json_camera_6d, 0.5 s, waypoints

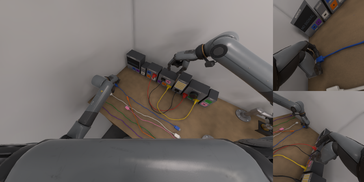R 220 -121 524, -7 52 85, -81 -52 26, 14, tips 25 24 124, 26 75 125, 6 35 76, -12 33 68. L -177 -52 762, -10 40 91, -47 79 -39, 6, tips 17 -29 107, 25 -60 109, 6 -44 71, -13 -40 64. Base. Head 0 58. Camera 1439, 0 -53 -85
{"right": {"position": [0.220, -0.121, 0.524], "rotation": [-0.580, 0.675, -0.457, -0.812, -0.524, 0.257], "gripper": 0.014, "thumb": [0.025, 0.024, 0.124], "index": [0.026, 0.075, 0.125], "middle": [0.006, 0.035, 0.076], "ring": [-0.012, 0.033, 0.068]}, "left": {"position": [-0.177, -0.052, 0.762], "rotation": [0.878, 0.466, -0.109, -0.468, 0.791, -0.394], "gripper": 0.006, "thumb": [0.017, -0.029, 0.107], "index": [0.025, -0.060, 0.109], "middle": [0.006, -0.044, 0.071], "ring": [-0.013, -0.040, 0.064]}, "base": [0.000, 0.000, 0.000], "head": [-0.001, 1.014]}

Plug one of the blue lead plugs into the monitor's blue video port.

{"right": {"position": [0.212, -0.116, 0.527], "rotation": [-0.580, 0.698, -0.420, -0.814, -0.522, 0.257], "gripper": 0.014, "thumb": [0.024, 0.024, 0.124], "index": [0.026, 0.075, 0.125], "middle": [0.006, 0.035, 0.076], "ring": [-0.013, 0.033, 0.067]}, "left": {"position": [-0.176, -0.061, 0.749], "rotation": [0.881, 0.461, -0.106, -0.462, 0.792, -0.400], "gripper": 0.000, "thumb": [0.018, -0.040, 0.103], "index": [0.024, -0.049, 0.103], "middle": [0.006, -0.044, 0.066], "ring": [-0.013, -0.041, 0.059]}, "base": [0.000, 0.000, -0.001], "head": [-0.001, 1.014]}
